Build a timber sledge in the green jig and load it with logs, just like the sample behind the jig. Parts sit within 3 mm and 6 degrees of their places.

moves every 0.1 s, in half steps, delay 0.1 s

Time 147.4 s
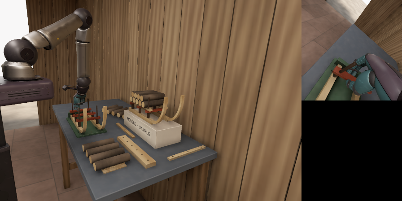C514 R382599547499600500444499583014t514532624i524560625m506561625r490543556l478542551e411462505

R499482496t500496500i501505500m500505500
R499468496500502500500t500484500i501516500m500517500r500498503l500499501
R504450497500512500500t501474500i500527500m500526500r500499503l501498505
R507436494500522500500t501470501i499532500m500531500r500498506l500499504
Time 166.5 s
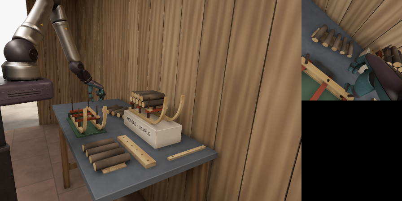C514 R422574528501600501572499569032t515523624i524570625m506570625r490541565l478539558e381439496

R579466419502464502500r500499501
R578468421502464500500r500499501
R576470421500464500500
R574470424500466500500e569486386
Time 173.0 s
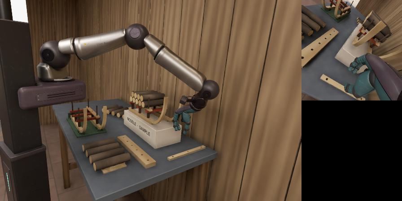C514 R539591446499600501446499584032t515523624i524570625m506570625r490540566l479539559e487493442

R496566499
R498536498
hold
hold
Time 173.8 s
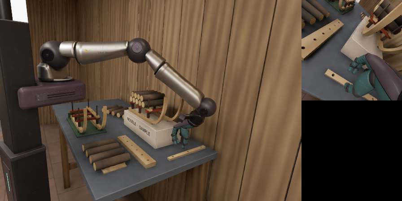C514 R539605446500600500445500584027t515526624i524568625m506568625r490540566l479539559e488502442

R502558502t501509498i499496499m500496499r500500499l500500499
R500554498t500498500i500501500m500501500r500500501l500500501
R498542498t500497501i500501501m500501501l500500501
R498524498
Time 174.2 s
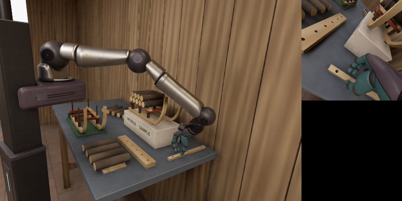C514 R540614446500600499445500584024t515528624i523567625m506567625r490540566l479539560e488512441

R498510500
Rr500500499
hold
Ri500500499
Rt500505500i500493500m500495500
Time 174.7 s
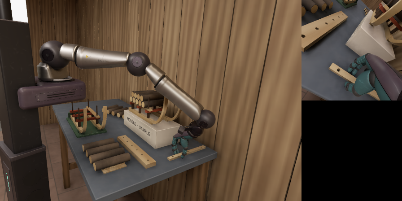C514 R540616446500600500445500584026t515526624i524567626m506568625r490540566l479539560e488514441

Ri500494500
Rt500506500i500495500m500495500
Rt500505500i500493499m500495500
Rt500502500i500493500m500495500
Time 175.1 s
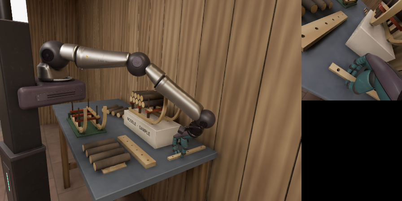C514 R540615446500600500445500584016t515531625i524562626m506562626r490540566l479539560e488514441

Rt500505499i499497499m500498499l500500499
Rt501514495i499494497m500495497r500500498l500500498
Rt502524491i498490496m500491495r500500497l501500497
R496498499t503525490i498489496m499490495r500500497
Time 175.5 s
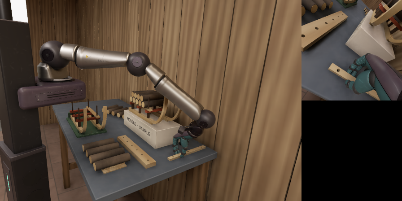C514 R540616446500600499445501584013t515533624i524561625m507561625r490540564l479539558e488514441

R496484499i498488496m499489495r500500497l501501497
R496466499r500500497
R496434501i498487495r500500497l500500498
R494408499r500500497l500500498e498414502
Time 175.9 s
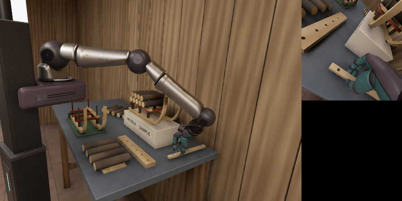C514 R540611446500600499445501584012t515533624i524561626m506561625r490540560l479540555e488508442

R489384496e493394504
R484372493r500501497l500501498e486388501
R478366490
R471366489
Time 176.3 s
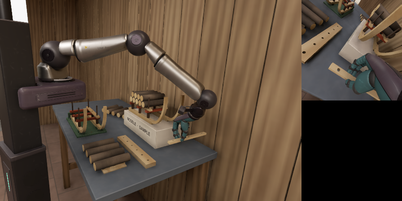C514 R538589445501600500445501584012t515533624i524560625m506561625r490541557l478541553e486488442

R465368487r500501499l500501498
R456372486e458394504
R447374488e450394504
R439378490500498502500r499502499e442396506
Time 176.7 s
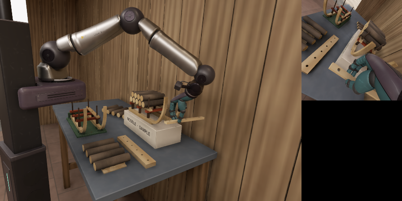C514 R531566443501600499445501584012t515533624i524560625m506561625r490542556l478542551e478467444

R429384494500490502500e437402511
R420392496500482502500e433408513
R409402502500474502500e428414519
R400414508500470502500e422418520
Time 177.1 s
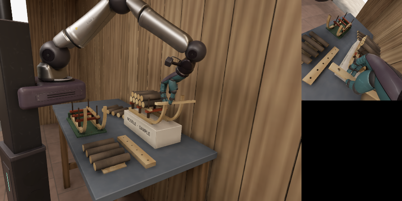C514 R518547442501600500438501578012t515533624i524560625m506561625r490543556l478542551e466450446

R389428516500468502500
R382442522500466500500
R377458527500466500500
R374472532500466502500
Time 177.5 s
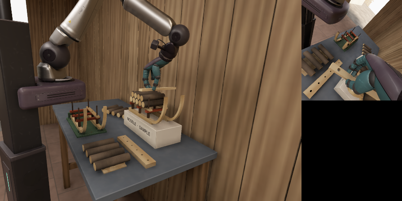C514 R498536446501600500423501564012t515533624i524560625m506561625r490543556l478542551e450436450

R373486538500466502500
R372496544500466502500
R373504550498464502500
R374508554498464502500
